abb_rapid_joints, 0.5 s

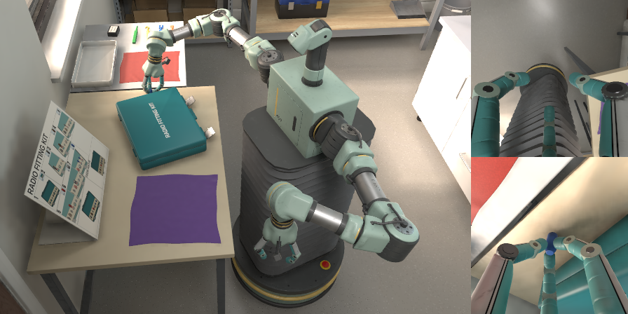R joints 74 90 -84 86 -113 79 66, 402 -635 37, 23 -3 -97, 3 100 -3, 12, tips 0 -12 146, 13 8 147, -13 7 146. L joints 110 77 -94 124 -121 124 -2, 354 385 174, 0 0 -100, 100 -10 0, 64, tips 0 40 147, 34 -20 147, -34 -20 147. Torso joints 296. Base. Camera 760 909 1259, -31 -61 -73, -90 44 2
T_ROB_R: MoveAbsJ [74.2,89.5,-83.7,86.4,-113.1,79.2,66.0], vmax, fine, tool0;
T_ROB_R: g_MoveTo 12.1;
T_ROB_R: Set_thumb [0.0,-12.1,145.8];
T_ROB_R: Set_index [13.1,7.6,146.5];
T_ROB_R: Set_middle [-12.9,7.4,146.0];
T_ROB_L: MoveAbsJ [110.2,77.3,-94.5,123.6,-121.3,124.4,-1.8], vmax, fine, tool0;
T_ROB_L: g_MoveTo 63.8;
T_ROB_L: Set_thumb [0.0,39.9,146.6];
T_ROB_L: Set_index [34.5,-20.1,146.9];
T_ROB_L: Set_middle [-34.5,-20.1,146.9];
Set_torso [295.7];
Set_base [0.0,0.0,0.0];

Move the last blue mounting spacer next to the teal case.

T_ROB_R: MoveAbsJ [74.2,89.5,-83.7,86.3,-113.1,79.2,66.0], vmax, fine, tool0;
T_ROB_R: g_MoveTo 20.0;
T_ROB_R: Set_thumb [0.0,-17.1,146.4];
T_ROB_R: Set_index [16.9,9.8,147.0];
T_ROB_R: Set_middle [-16.8,9.5,146.4];
T_ROB_L: g_MoveTo 64.4;
T_ROB_L: Set_thumb [0.0,39.8,146.6];
T_ROB_L: Set_index [34.8,-20.4,147.0];
T_ROB_L: Set_middle [-34.7,-20.4,147.0];
Set_base [0.0,-0.1,0.0];
